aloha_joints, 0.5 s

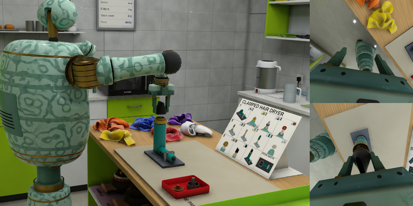R joints 102 31 -105 90 -112 97 -41, 499 -155 238, -1 -1 -100, 93 -36 0, 51. L joints 106 63 -97 123 133 -111 111, 376 271 286, -1 0 -100, 26 -96 0, 86. Torso joints 425. Base. Camera -750 -1437 647, 67 71 -21, 73 -68 3
[1.849, 1.093, -1.688, 2.147, 2.327, -1.931, 1.942, 0.78, 1.788, 0.538, -1.824, 1.567, -1.949, 1.693, -0.719, 0.46, 0.425, 0.000, 0.000, 0.000]

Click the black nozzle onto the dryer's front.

[1.849, 1.093, -1.687, 2.147, 2.327, -1.931, 1.942, 0.78, 1.779, 0.531, -1.822, 1.563, -1.951, 1.685, -0.712, 0.35, 0.425, 0.000, 0.000, 0.001]
